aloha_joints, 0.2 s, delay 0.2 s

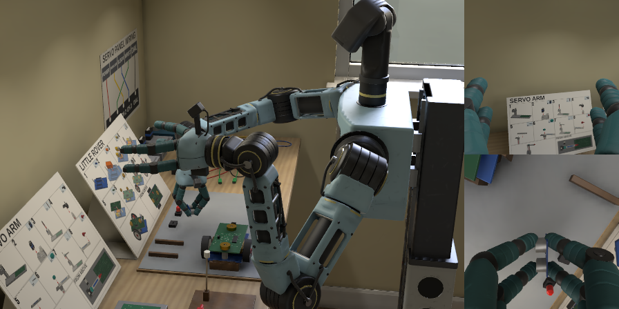R joints 71 39 -82 85 75 -84 19, 526 -193 77, 1 0 -100, 89 45 1, 5, tips 19 -11 130, 19 11 130, -19 11 130, -19 -11 130. L joints 24 29 38 136 58 -85 88, 470 372 485, 98 -19 -7, -19 -98 3, 112, tips 19 66 131, 19 -66 131, -19 -66 131, -19 66 131. Torso joints 678. Base. Camera 82 1598 980, 17 -91 -37, -98 -18 0
[0.423, 0.508, 0.669, 2.369, 1.014, -1.492, 1.542, 1.00, 0.019, 0.066, 0.131, 0.019, -0.066, 0.131, -0.019, -0.066, 0.131, -0.019, 0.066, 0.131, 1.235, 0.688, -1.427, 1.482, 1.310, -1.461, 0.327, 0.05, 0.019, -0.011, 0.130, 0.019, 0.011, 0.130, -0.019, 0.011, 0.130, -0.019, -0.011, 0.130, 0.678, 0.000, 0.000, 0.000]

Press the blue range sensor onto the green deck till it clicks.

[0.423, 0.508, 0.669, 2.370, 1.013, -1.492, 1.543, 1.00, 0.019, 0.066, 0.131, 0.019, -0.066, 0.131, -0.019, -0.066, 0.131, -0.019, 0.066, 0.131, 1.262, 0.810, -1.470, 1.840, 1.334, -1.502, -0.058, 0.00, 0.019, 0.014, 0.115, 0.019, -0.027, 0.102, -0.019, -0.027, 0.101, -0.019, 0.026, 0.102, 0.679, 0.000, 0.000, 0.000]
